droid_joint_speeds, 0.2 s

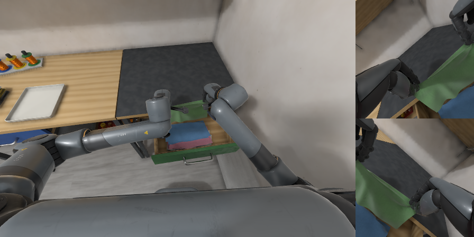R joints 4 30 -26 122 8 -67 30, 547 -164 878, 19 3 -98, 96 19 19, 0, tips 15 45 121, 24 50 125, 6 55 122, -14 43 56. L joints 38 40 -69 120 1 -84 85, 523 30 880, 20 0 -98, -98 -3 -20, 0, tips 17 -42 122, 24 -54 125, 6 -51 123, -14 -43 56. Torso joints 648. Base. Head -3 57. Camera 120 -3 1389, 54 -3 -84, -5 -100 0

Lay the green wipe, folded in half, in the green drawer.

[-0.10, -0.03, -0.05, -0.12, -0.11, 0.21, 0.01, 1.00, 0.000, 0.000, 0.000, 0.000, 0.000, 0.000, 0.000, 0.000, 0.000, 0.000, 0.000, 0.000, -0.08, -0.03, -0.09, -0.13, -0.17, 0.13, 0.07, 1.00, 0.000, 0.000, 0.000, 0.000, 0.000, 0.000, 0.000, 0.000, 0.000, 0.000, 0.000, 0.000, 0.000, 0.000, 0.000, 0.00, 0.00, 0.00]
